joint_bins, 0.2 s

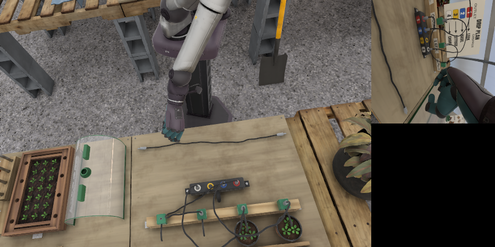R joints -60 49 -47 129 -7 -26 -8, 491 57 148, 32 -55 -77, 79 60 -10, 13, tips 18 27 106, 18 66 108, 6 44 74, -10 40 66, -21 39 59. Torso joints 830. Base. Camera 845 322 958, -44 -22 -87, -26 96 -11

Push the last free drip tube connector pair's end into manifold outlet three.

157 140 134 122 121 115 139 33 128 128 128 128 128 128 128 128 128 128 128 128 128 128 128 128 128 128 128
